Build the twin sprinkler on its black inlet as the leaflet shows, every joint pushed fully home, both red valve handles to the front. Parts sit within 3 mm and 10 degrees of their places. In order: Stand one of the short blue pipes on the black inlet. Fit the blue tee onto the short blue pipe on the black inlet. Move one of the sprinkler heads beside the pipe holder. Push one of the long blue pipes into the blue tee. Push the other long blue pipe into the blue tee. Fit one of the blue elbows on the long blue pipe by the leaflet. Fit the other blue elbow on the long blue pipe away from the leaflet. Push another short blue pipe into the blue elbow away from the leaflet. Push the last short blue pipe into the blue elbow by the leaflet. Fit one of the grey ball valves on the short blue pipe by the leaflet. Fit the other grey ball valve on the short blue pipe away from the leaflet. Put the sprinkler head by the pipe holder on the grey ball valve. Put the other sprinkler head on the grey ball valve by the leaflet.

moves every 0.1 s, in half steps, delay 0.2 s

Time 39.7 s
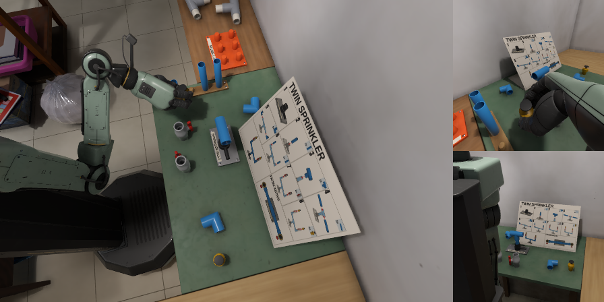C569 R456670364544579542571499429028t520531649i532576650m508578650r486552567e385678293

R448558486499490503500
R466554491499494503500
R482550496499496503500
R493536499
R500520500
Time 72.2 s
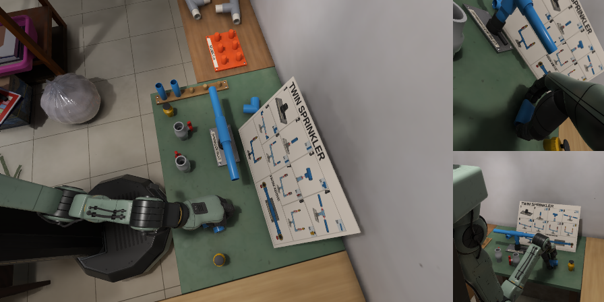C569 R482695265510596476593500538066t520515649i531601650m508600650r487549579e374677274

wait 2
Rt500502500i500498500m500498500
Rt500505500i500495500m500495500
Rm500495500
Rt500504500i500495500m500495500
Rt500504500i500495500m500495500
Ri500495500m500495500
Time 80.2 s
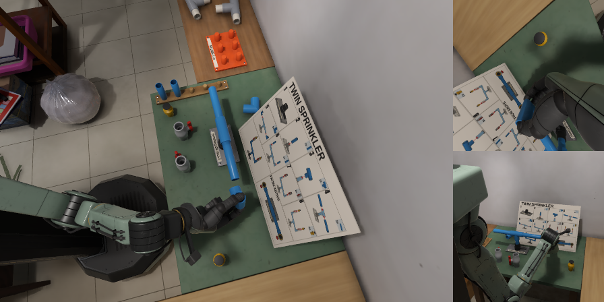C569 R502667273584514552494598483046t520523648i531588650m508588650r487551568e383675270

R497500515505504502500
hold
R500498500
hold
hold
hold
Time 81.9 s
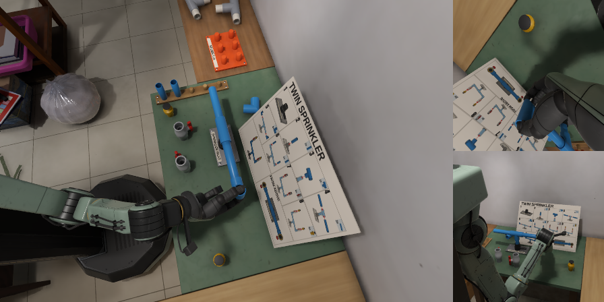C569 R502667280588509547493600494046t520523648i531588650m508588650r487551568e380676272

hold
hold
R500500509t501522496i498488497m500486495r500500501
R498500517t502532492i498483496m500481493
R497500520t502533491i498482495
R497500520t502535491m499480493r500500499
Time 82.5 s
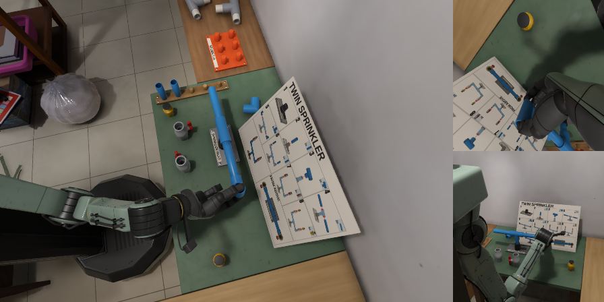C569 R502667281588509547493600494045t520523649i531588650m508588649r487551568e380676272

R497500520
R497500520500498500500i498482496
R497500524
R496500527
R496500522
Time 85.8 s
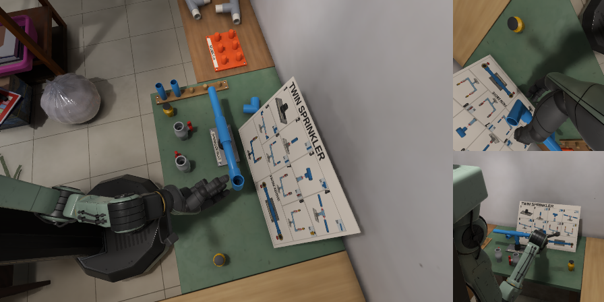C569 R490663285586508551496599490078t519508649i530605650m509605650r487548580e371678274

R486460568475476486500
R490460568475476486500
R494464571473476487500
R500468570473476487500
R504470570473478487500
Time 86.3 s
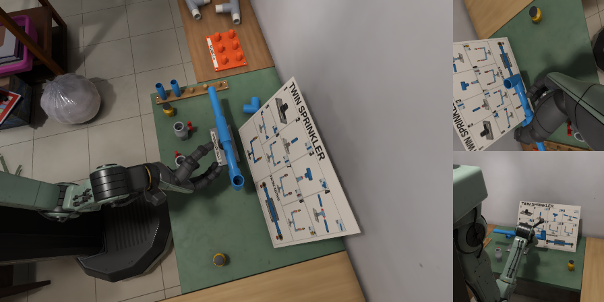C569 R484652303574512567514594468078t519508649i530605650m509605650r487548580e373677277

R507470571471478488500
R509474570469478489500
R514478567470478491500
R516480566471480492500
R518482565470480493500
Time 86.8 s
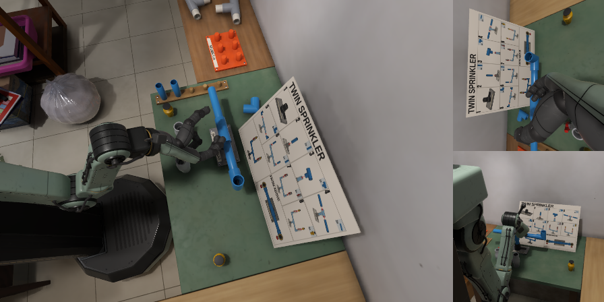C569 R485645323560524576533579448078t519508649i530605650m509605650r487548580e383675284

R520486564470480493500
R523490562468480494500
R524492560468480494500
R525496557469482496500
R526498554470482498500
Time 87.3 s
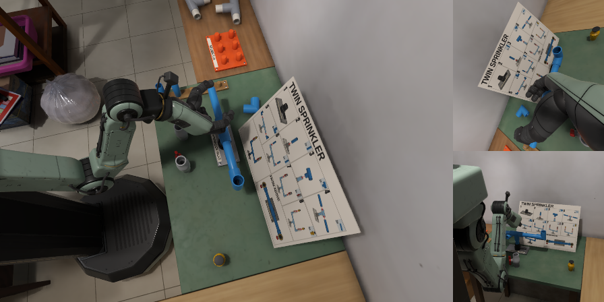C569 R490641341547544576549558436078t519508649i530605650m509605650r487548580e396669295

R525500552468480499500
R526504550468480499500
R527508547468480499500
R526510543468482499500
R527512540469482500500
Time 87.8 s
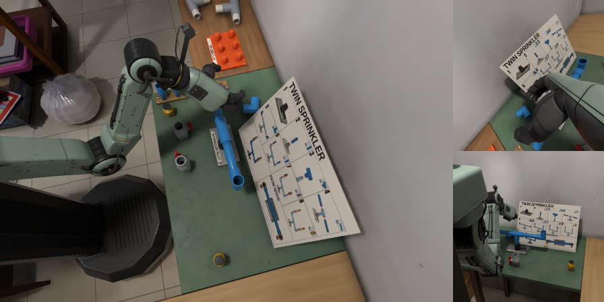C569 R497642356534566567563536432078t519508649i530605650m509605650r487548580e406660307

R525516536470480502500
R526520534470480502500
R527522531470480502500
R525524527470480502500
R524528524468478503500
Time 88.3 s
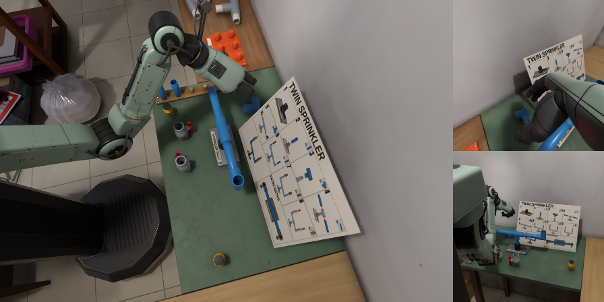C569 R504647366522585548576517437078t519508649i530605650m509605650r487548580e412652317

R523532519471478504500
R523534518471478504500
R521536514471478504500
R522540511471478506500
R520542508473478505500
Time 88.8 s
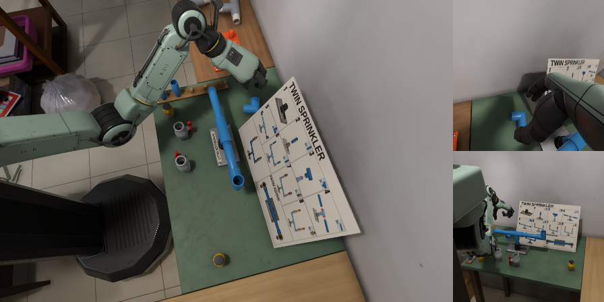C569 R510656371510597524588503452078t519508649i530605650m509605650r487548580e417644323

R517546502473476505500
R517548498473476505500
R515552494473476505500
R513556491473476505500
R512556489476476506500
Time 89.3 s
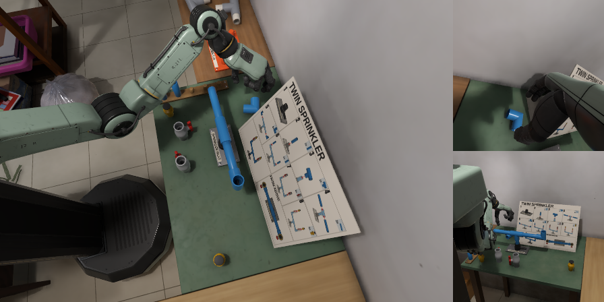C569 R515668372501600497596498473078t519508649i530605650m509605650r487548580e420638327

R509552486479480504500
R506546486484484504500
R503528492492490502500
R501508497
hold
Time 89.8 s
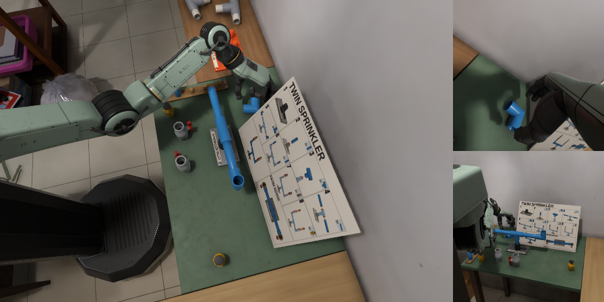C569 R518683368498597475600500494078t519508649i530605650m509605650r487548580e421637327

hold
hold
R501512497t500504500i500498500m500497500
R502524495i500496500m500496500
R503530492
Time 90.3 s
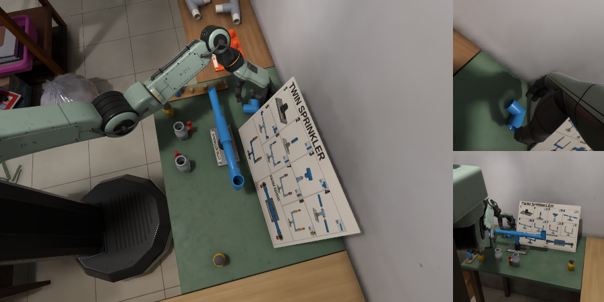C569 R518684368499597474600500495078t519508649i530605650m509605650r487548580e421637327

R503530492t500502500i500500499m500499500
R500530491t500508500i500497500m500496500r500500498
R498528492t500501500i501500500m500499500r499500500
R499522494t500499500i500499500r500500501
R500518496t500496500r500500501
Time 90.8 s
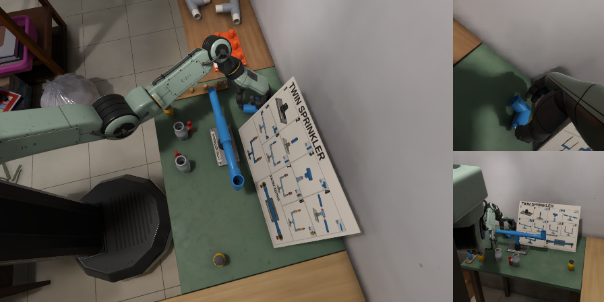C569 R518692366499597474600500495069t520513649i530602650m508601650r487548579e420639326

hold
R499504498
hold
hold
R500500500t500504500i500496500m500497500
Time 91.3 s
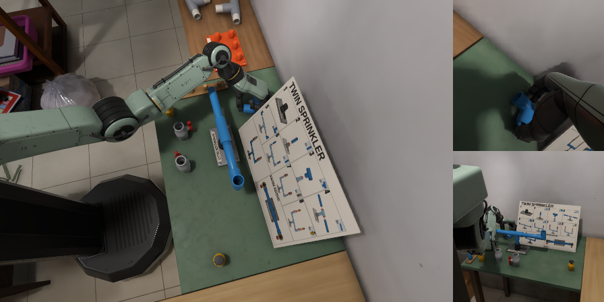C569 R518696365499597475600500495069t519512649i530601650m508600650r487548580e420640325

Rt500505500i500495500m500495500
Rt500505500i500495500
Rt500504500i500495500m500495500
Rt500504500i500495500m500495500
Ri500495500m500495500
Rt500504500i500495500m500495500
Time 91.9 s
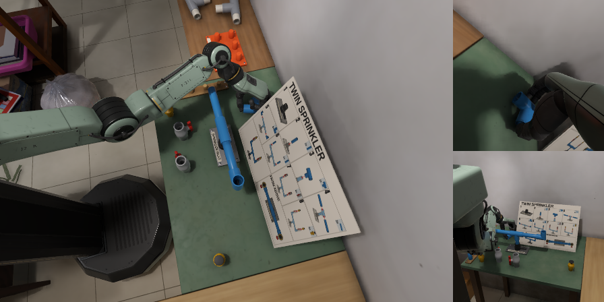C569 R518696365499597475600500495060t520517649i530596650m508595650r487548580e419640325

Rt500504500i500495500m500495500
Rt500504500i500495500m500495500
Rt500499500i500496500m500501500
Rt500503499i500499500m500498499
Rt500509499i500497500m500496499r500500498
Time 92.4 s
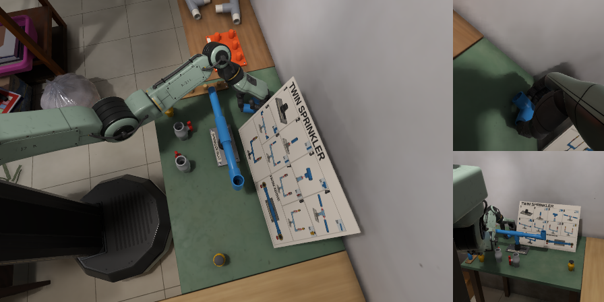C569 R518696365499597475600500495050t520521649i530590650m508589650r487548580e419640325

Rt501516498i500495499m499493498r500500496
Rt501515498i500494499m499492498
R500496500t501515498i499492499m500490498r500500496
R500486500t501514498i499491499r500500497
R500474500r500500497
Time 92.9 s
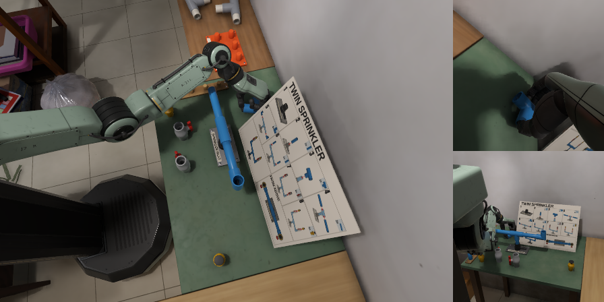C569 R518696365499597475600500495046t520524648i531589650m508589650r487549576e419640325

R500466500r500501497
R500464500
R502464499r500501497
R500474500
R500488500r500501497
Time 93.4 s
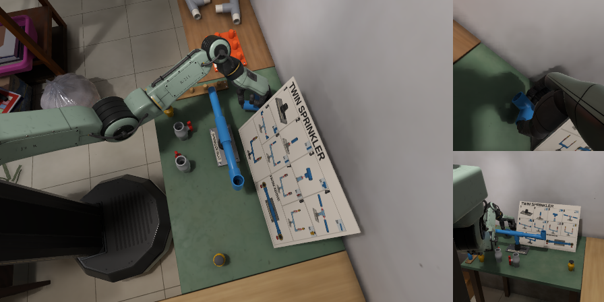C569 R518689365499597475600500495046t520524649i530588650m509588650r487549572e420640325

R500498500
hold
Rr500501499
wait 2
R500498500
R500492500e500492500
R500482500e500482500
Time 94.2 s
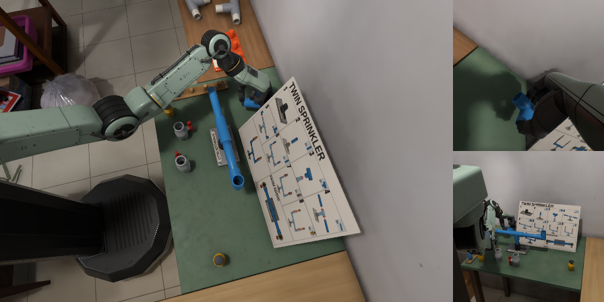C569 R518685365499597475600500495046t520524649i530588650m509588650r486551568e420639325

R500472500e500472500
R499466498e500466500
R499458498e500460500
R500452500e500458500
R500450500e501458502
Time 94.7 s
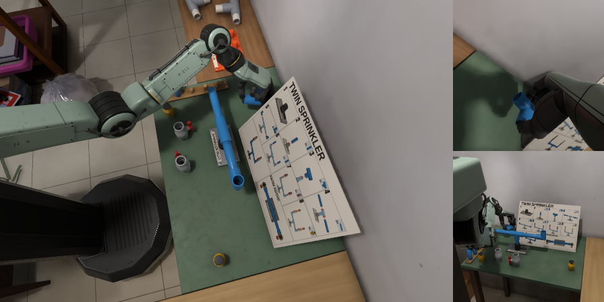C569 R518679365499597475600500495046t520524649i530588650m509588650r486551568e420634325

R500456500e500460500
R500460500e500460500
R500460500e500460500
R500458500e500460500
R500462500e500460500
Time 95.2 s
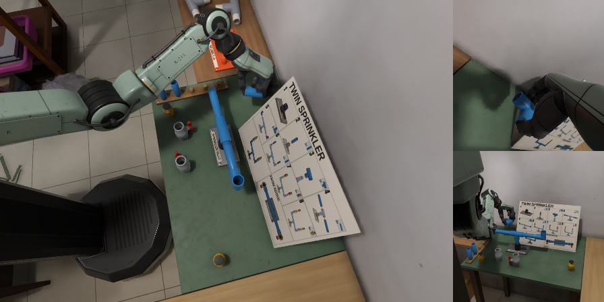C569 R518667365499597475600500495046t520524649i530588650m509588650r486551568e420622325

R500460500e500460500
R500460500e500460500
R500460500e500460500
R500462500e500460500
R500458500e500460500
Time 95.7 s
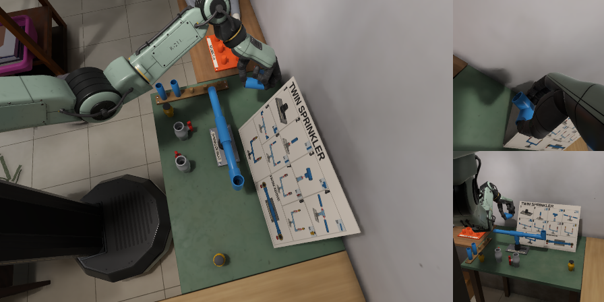C569 R518655365499597475600500495046t520524649i530588650m509588650r486551568e420611325

R500460500e500460500
R500460500e500460500
R500462500e500462500
R500464500e500464500
R500464500e500464500
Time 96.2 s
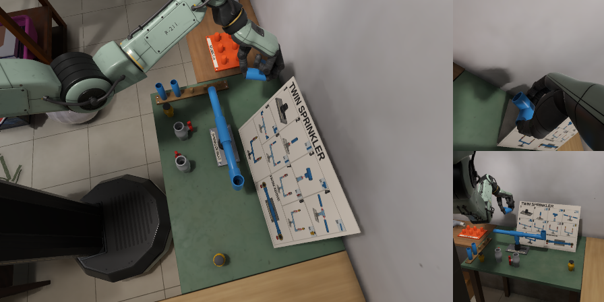C569 R518644365499597475600500495046t520524649i530588650m509588650r486551568e420600325

R500462500e500464500
R499464498e500464500
R499464498e500462500
R500460500e500460500
R500460500e500460500
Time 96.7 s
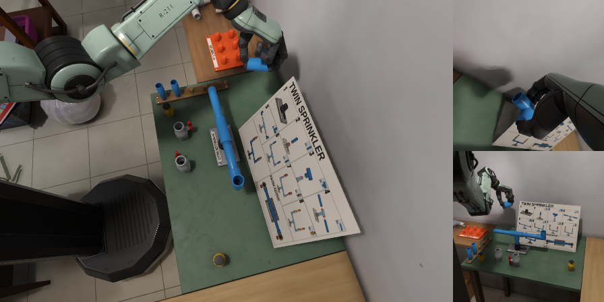C569 R518634365499597474600500495046t520524649i530588650m509588650r486551568e420590325

R500460500e500460500
R500464500e500460500
R500472500e499462498
R500480500e497472499
Re500488500
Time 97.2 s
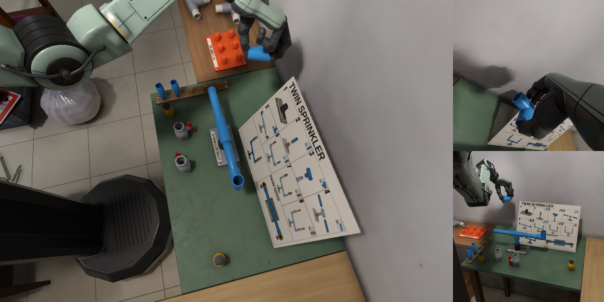C569 R518623365499597475600500495046t520524649i530588650m509588650r486551568e420578325

hold
R500498500
hold
hold
hold
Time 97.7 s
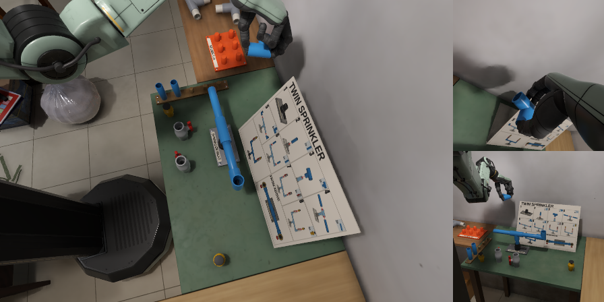C569 R518621365499597475600500495046t520524649i530588650m509588650r486551568e420575325

R488510499494488501500
R478524500486476503500
R474528502482472505500
R475526504482470505500
R475526504482468505500
R474526502482468505500
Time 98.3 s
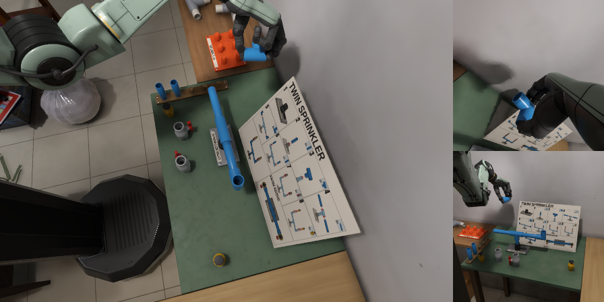C569 R514625365501594466599503510046t520524649i530588650m509588650r486551568e417579324

R476522506482470505500
R477522507482470505500
R478520509481470503500
R480520508481470503500
R482518509481468503500
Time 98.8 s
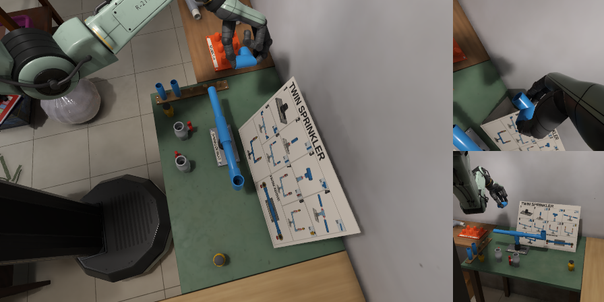C569 R508631365510587451592511538046t520524649i530588650m509588650r486551568e411585323

R480518510483468502500
R480518510483470502500
R482516509481470503500
R483514511480470501500
R484514513480470501500
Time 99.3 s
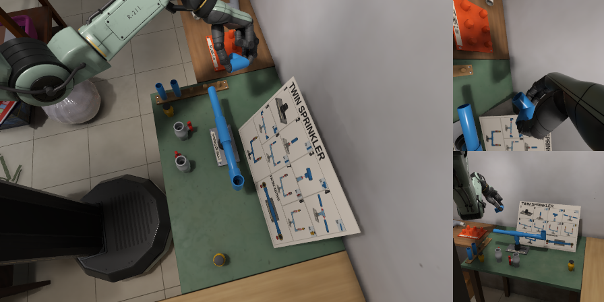C569 R503636368524577441576522561046t520524649i530588650m509588650r486551568e406589322

R486512512480470501500
R486512512482470500500
R487512514482468500500
R487512514480468501500
R489512513481470498500
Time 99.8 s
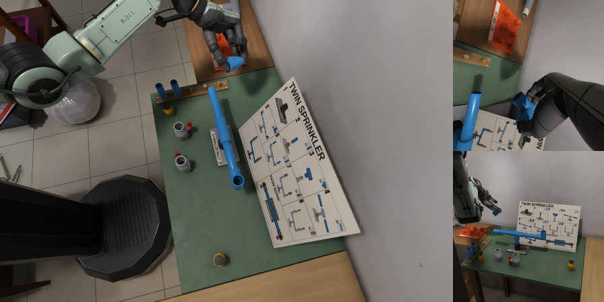C569 R500640371542566437556536575046t520524649i530588650m509588650r486551568e402591322

R489512513481470498500
R488512511481470498500
R488510511481470498500
R488510511480470497500
R490510512480470497500
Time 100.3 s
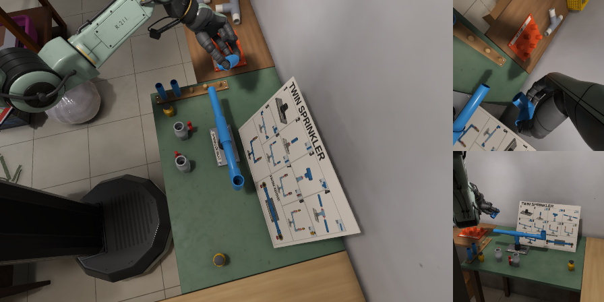C569 R497643375561554442532550580046t520524649i530588650m509588650r486551568e398594322

R490512512480470497500
R489510510483472498500
R494506505488482499500
hold
hold
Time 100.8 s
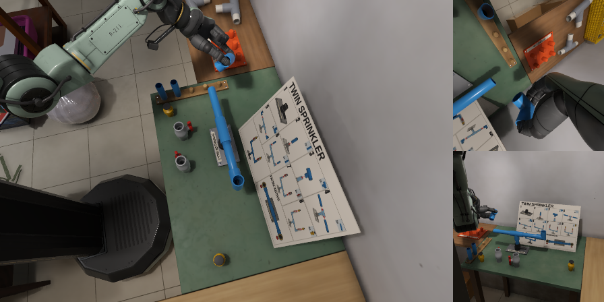C569 R495645379578542453511565575046t520524649i530588650m509588650r486551568e394597320

R496504505492488497500
R490508507484474495500
R487512509482470496500
R488512508480470497500
R488512508479470495500
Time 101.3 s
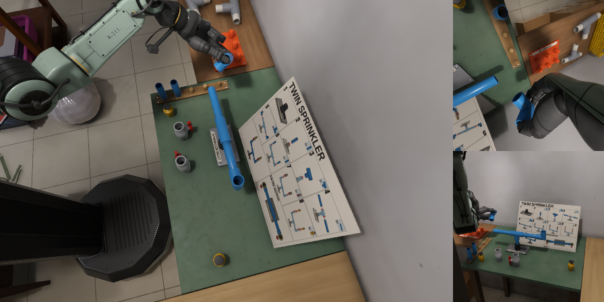C569 R494646380584537460503571571046t520524649i530588650m509588650r486551568e392598319

R488514506481470494500
R488514506481470494500
R488514504480470492500
R488514502482470491500
R488516502482470491500
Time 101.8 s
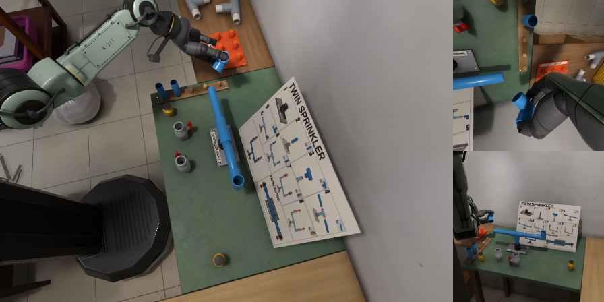C569 R491649383594527480488583554046t520524649i530588650m509588650r486551568e388601316

R485518501480470492500
R484520499480470492500
R484520499482470491500
R483522498481470489500
R481524494481470489500
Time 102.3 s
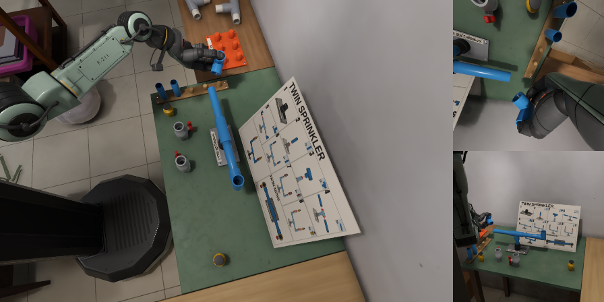C569 R487654385598517505482593533046t520524649i530588650m509588650r486551568e383605310

R480526492481470489500
R480526492483470489500
R478528489483472489500
R477528487483472489500
R478526484484474490500
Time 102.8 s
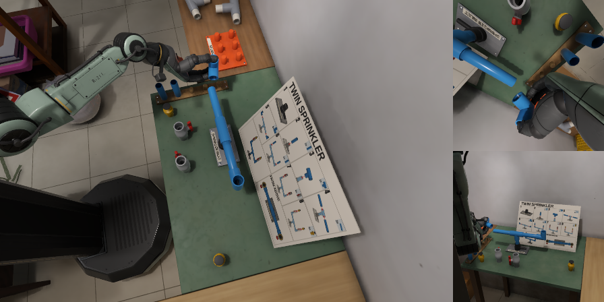C569 R482660385595511531485598511046t520524649i530588650m509588650r486551568e377608303

R486522478487480493500
R494514476493488495500
R498506483495494496500
hold
hold
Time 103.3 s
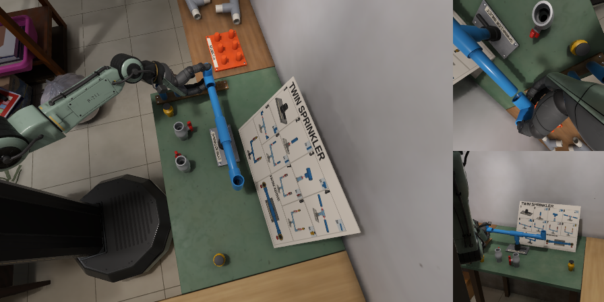C569 R477666380587509549493600496046t520524649i530588650m509588650r486551568e372611296

hold
hold
R500500500
hold
hold
R501500497500502500500
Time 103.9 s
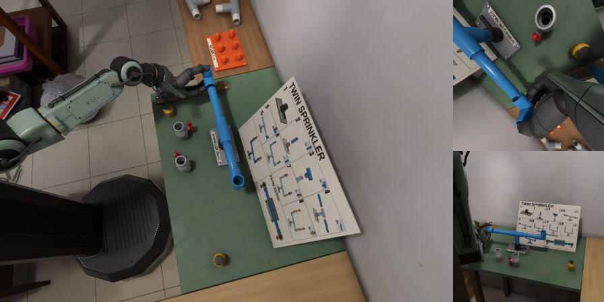C569 R477667380587508549494600495046t520524649i530588650m509588650r486551568e372611295

R504500494
R504500491
R503500489
R503500489
R503500489
